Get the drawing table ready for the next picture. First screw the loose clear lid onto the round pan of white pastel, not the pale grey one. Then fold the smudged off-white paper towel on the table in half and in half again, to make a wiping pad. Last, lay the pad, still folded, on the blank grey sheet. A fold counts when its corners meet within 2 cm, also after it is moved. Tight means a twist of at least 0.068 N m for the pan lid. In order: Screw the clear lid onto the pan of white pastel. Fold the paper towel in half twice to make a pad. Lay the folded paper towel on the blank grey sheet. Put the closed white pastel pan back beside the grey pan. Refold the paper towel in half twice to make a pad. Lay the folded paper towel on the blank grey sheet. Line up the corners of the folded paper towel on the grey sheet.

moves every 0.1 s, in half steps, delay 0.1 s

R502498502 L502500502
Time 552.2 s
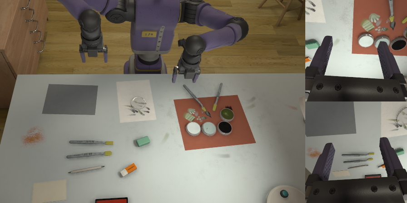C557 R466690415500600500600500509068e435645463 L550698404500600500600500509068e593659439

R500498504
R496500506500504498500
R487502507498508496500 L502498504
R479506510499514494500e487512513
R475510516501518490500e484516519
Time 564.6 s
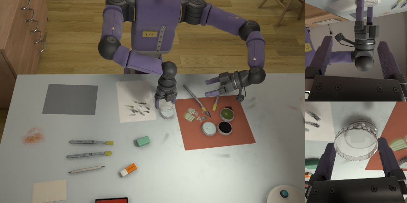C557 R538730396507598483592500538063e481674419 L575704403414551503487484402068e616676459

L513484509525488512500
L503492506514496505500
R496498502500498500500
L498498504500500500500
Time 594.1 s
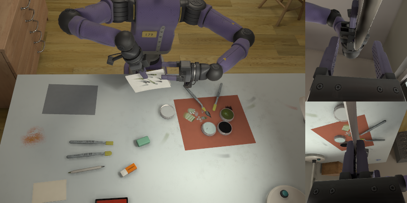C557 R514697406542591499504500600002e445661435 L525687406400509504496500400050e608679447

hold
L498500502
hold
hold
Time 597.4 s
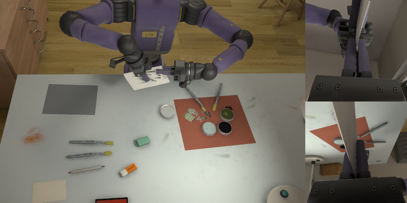C557 R516701406542591498504500600002e446662433 L522686406400508504496500400015e607679446

R498496502 L500496502500500500540
R498496502 L502496504500500500532
R498496502 L504494502
L518490502
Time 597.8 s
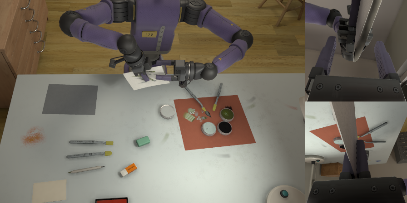C557 R515700406542591498504500600002e446662434 L522685406400508504496500400068e607678446

R500498502500498500500 L530486503
R502498504494488501500 L534486503
R500498504488472501500 L530488503
R500500502476450500500 L518494502
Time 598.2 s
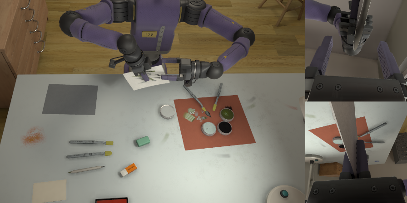C557 R515700406542591498496503600002e446662433 L529683406400508504496500400068e610677450

R500500502466428501500
R500498502462416501500 L494504503
R500500502458410500500e502506496 L484508505
R500500502456408500500 L474512504
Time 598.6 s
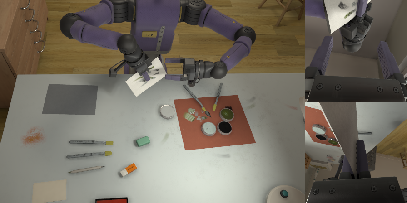C557 R516700406542591499444527579002e446664433 L529683406400508504496500400068e610678449

R498498504458410502500 L470514503
R498498504464424501500 L474512504
R500500502472440500500 L480508504
R500500502482460500500 L486504503
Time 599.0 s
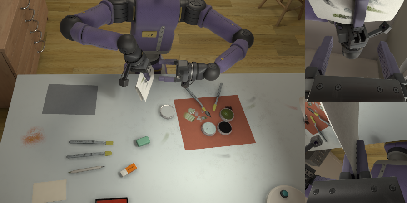C557 R515700406542591499412542521002e446667432 L523686406400508504496500400068e607679446

R500498502488476501500 L492502503
hold
hold
hold
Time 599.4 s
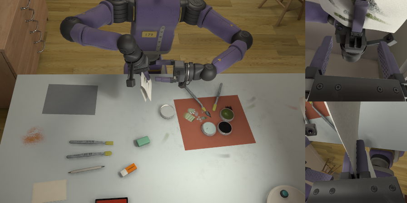C557 R515700406542591498409542504002e446667432 L522687406400508504496500400068e607679446

R500500504 L478506502
L456514502
L451516504
R500498504500498500500 L459516505500500500494
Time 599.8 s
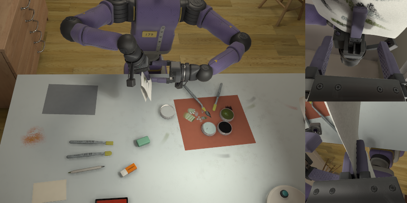C557 R515700406542591498409542504002e446667432 L516689406400508504496500400068e603681442

R502498504 L465516505
L472512504500500500478
L478510504
L480508504500500498490
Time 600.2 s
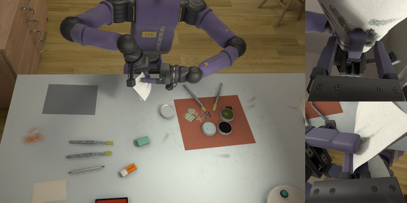C557 R515700406542591499409542504002e446667432 L508692406400508504496500400046e599683439

L479508506500500498490
L480510504
L486522503499500490490
L496532502498500478500
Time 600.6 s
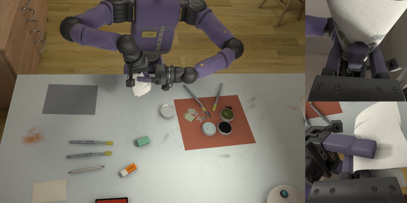C557 R515701406542591499409542504002e446668432 L505694406401510504496500400036e598682437

L498544504499500470504
L502550504499500466500
L508552503499500466500
L512548501501500468500
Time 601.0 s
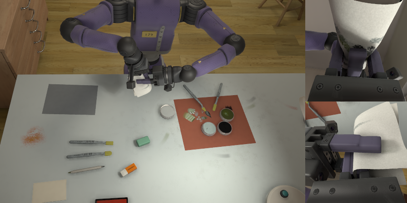C557 R516702406542591499409542503002e446667432 L506702406405532504496499400039e595674436

L510520501500498482497
L504504502
L502500502500500498500
hold
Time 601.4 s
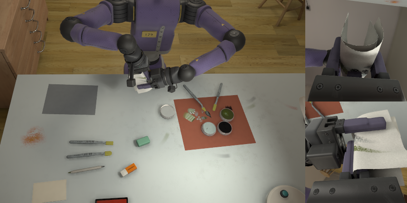C557 R515700406542591499409542503002e446667432 L507707406409542503497500400037e594670436

hold
hold
R500498502518540500500 L505508506500500500496
R500498502536580499500 L511518507500500500490
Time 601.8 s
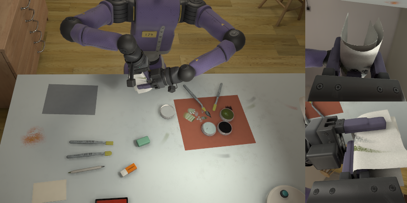C557 R516700406542591499411542517002e446667432 L507707406410542503496500400035e594671436

R500496502542592500500 L511516507
R498492502540588499500 L509512507500500500490
R496494502524556500500 L503506506500500502490
L504504504500498502490
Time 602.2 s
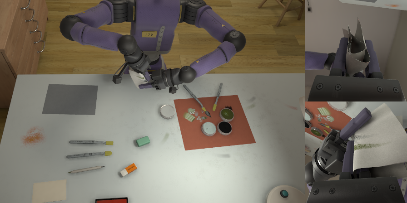C557 R516701406542591499437530572002e446666432 L508709407409542504496500400022e595672436

R498492502 L504502504500498500490
L504502504500500500490
L502504504500500500491
L502504504500500500492
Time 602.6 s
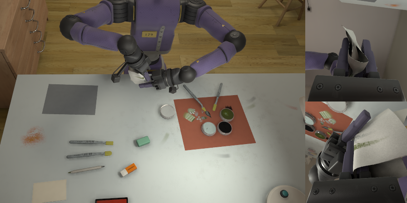C557 R516701406542591499438530573002e446666432 L508709407410542503496500400016e595672436

L504504504500500500492
L504504504500500500492
hold
L502502504
